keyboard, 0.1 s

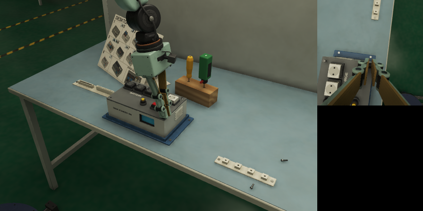R 7 626 882, 18 98 -12, -55 0 -83, 8. Base. Camera 759, -1 56 83, 100 2 0

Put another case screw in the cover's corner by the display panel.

> z6
